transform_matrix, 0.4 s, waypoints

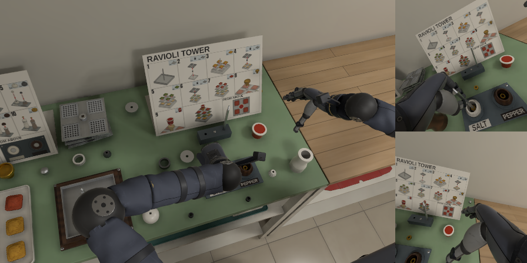R 560 -261 223, 11 41 -91, 97 -26 0, 96, tips 15 -12 123, 21 106 124, 4 106 125, -13 107 122, -28 104 102. L 514 -7 123, 3 -21 -98, -100 -4 -2, 0, tips 15 -37 124, 17 -53 126, 6 -46 63, -10 -43 56, -22 -42 51. Base. Camera 158 266 1015, 46 -24 -85, -35 -93 7
right matrix: 0.235 0.965 0.113 0.560 0.876 -0.261 0.406 -0.261 0.421 0.004 -0.907 0.223; gripper: 0.096; thumb: 0.015 -0.012 0.123; index: 0.021 0.106 0.124; middle: 0.004 0.106 0.125; ring: -0.013 0.107 0.122; little: -0.028 0.104 0.102
left matrix: 0.038 -0.999 0.033 0.514 -0.977 -0.045 -0.210 -0.007 0.211 -0.025 -0.977 0.123; gripper: 0.000; thumb: 0.015 -0.037 0.124; index: 0.017 -0.053 0.126; middle: 0.006 -0.046 0.063; ring: -0.010 -0.043 0.056; little: -0.022 -0.042 0.051
base: 0.000 0.000 0.000

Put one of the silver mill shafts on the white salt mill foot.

left matrix: 0.039 -0.999 0.034 0.514 -0.977 -0.045 -0.209 -0.007 0.210 -0.025 -0.977 0.123; thumb: 0.016 -0.047 0.121; index: 0.018 -0.043 0.122; middle: 0.007 -0.045 0.064; ring: -0.011 -0.042 0.056
